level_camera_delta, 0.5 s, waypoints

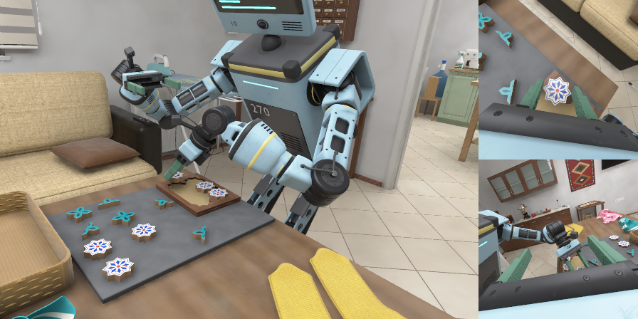R -224 159 989, 70 7 -71, -71 6 -70, 110. L -162 372 870, -59 79 17, 28 0 96, 55. Base. Camera 442, 2 35 94, 100 -6 0

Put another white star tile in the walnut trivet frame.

L549504539501474500497
